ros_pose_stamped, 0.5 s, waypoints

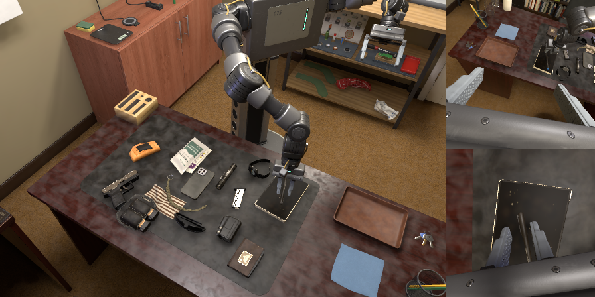R 641 -260 819, 25 -19 -95, -61 -79 0, 30. L 479 175 1187, 57 -55 -62, -71 -70 -3, 110. Base. Camera 1240 -779 1890, -61 27 -74, 40 92 1
right_pose: {position: {x: 0.6411, y: -0.2601, z: 0.8187}, orientation: {x: 0.935, y: -0.317, z: 0.149, w: 0.051}}
right_gripper: {position: 0.0300}
left_pose: {position: {x: 0.4785, y: 0.1752, z: 1.1871}, orientation: {x: 0.827, y: -0.353, z: 0.409, w: 0.157}}
left_gripper: {position: 0.1100}
base: {forward: 0.0000, left: 0.0000, turn_left: 0.000}

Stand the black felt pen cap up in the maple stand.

right_pose: {position: {x: 0.6408, y: -0.2603, z: 0.7822}, orientation: {x: 0.935, y: -0.317, z: 0.150, w: 0.050}}
left_pose: {position: {x: 0.4786, y: 0.1747, z: 1.1871}, orientation: {x: 0.827, y: -0.353, z: 0.409, w: 0.157}}
